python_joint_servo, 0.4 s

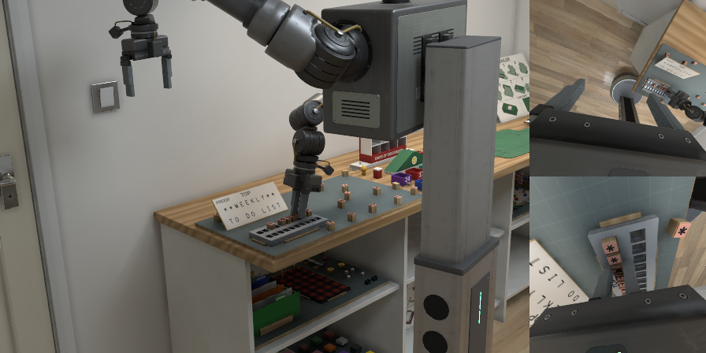R joints 64 26 -103 101 -54 -26 77, 420 -106 51, 5 24 -97, -98 18 -1, 19. L joints 130 27 -127 89 -75 35 145, 563 289 472, 0 0 -100, 0 -100 0, 110. Torso joints 882. Base. Camera -715 1408 750, 61 -74 -30, -78 -63 -4
right.servo_j([1.114, 0.450, -1.804, 1.769, -0.941, -0.449, 1.337])
right.gripper.move(0.019)
left.servo_j([2.269, 0.476, -2.215, 1.553, -1.305, 0.613, 2.528])
left.gripper.move(0.110)
torso.move(0.882)
base.move(0.000, 0.000, 0.000)

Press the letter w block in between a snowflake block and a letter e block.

right.servo_j([1.096, 0.444, -1.807, 1.735, -0.918, -0.446, 1.304])
right.gripper.move(0.010)
left.servo_j([2.265, 0.471, -2.219, 1.541, -1.305, 0.617, 2.521])
